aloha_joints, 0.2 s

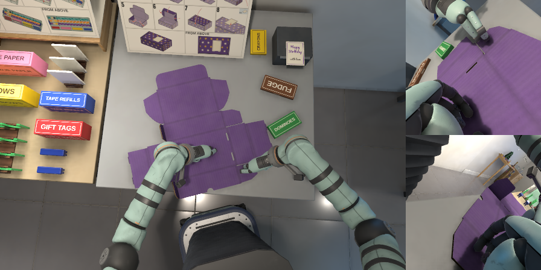R joints 16 31 -25 91 98 -86 -46, 378 -158 779, 0 9 -100, 0 100 9, 17, tips 13 18 90, 14 60 91, 5 36 62. L joints 39 12 -39 68 78 -71 -30, 460 -8 777, 1 0 -100, -14 99 0, 12, tips 14 -22 88, 15 -57 88, 5 -37 60. Torso joints 305. Base. Camera 350 17 1745, 18 -4 -98, -24 -97 0
[0.677, 0.215, -0.686, 1.182, 1.362, -1.242, -0.518, 0.15, 0.014, -0.022, 0.088, 0.015, -0.057, 0.088, 0.005, -0.037, 0.060, 0.288, 0.549, -0.428, 1.588, 1.709, -1.497, -0.795, 0.22, 0.013, 0.018, 0.090, 0.014, 0.060, 0.091, 0.005, 0.036, 0.062, 0.305, 0.000, 0.000, 0.000]

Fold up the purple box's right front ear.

[0.674, 0.205, -0.688, 1.143, 1.361, -1.226, -0.553, 0.20, 0.014, -0.019, 0.091, 0.014, -0.059, 0.091, 0.005, -0.037, 0.061, 0.273, 0.528, -0.391, 1.539, 1.803, -1.484, -0.888, 0.22, 0.013, 0.018, 0.090, 0.014, 0.060, 0.092, 0.005, 0.037, 0.062, 0.304, 0.000, 0.000, 0.000]
